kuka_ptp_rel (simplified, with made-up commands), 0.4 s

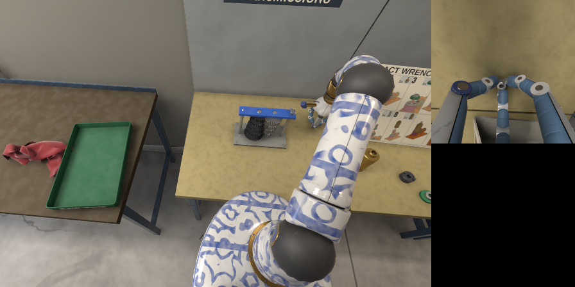R joints 18 60 -5 71 5 49 1, 598 -205 709, 0 0 -100, 91 -42 0, 15, tips 0 -16 146, 12 7 147, -14 8 147. Torso joints 446. Base. Camera 7 159 1454, 50 6 -86, 12 -99 0

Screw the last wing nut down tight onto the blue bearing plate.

PTP_REL {A1 -0.11, A2 -1.95, A3 -0.11, A4 0.58, A5 -0.10, A6 1.34, A7 0.07}
GRIP(0.0)
SET_thumb({thumb_x 0.0, thumb_y 3.5, thumb_z -2.2})
SET_index({index_x -5.5, index_y -3.1, index_z -3.7})
SET_middle({middle_x 5.4, middle_y -2.8, middle_z -3.5})
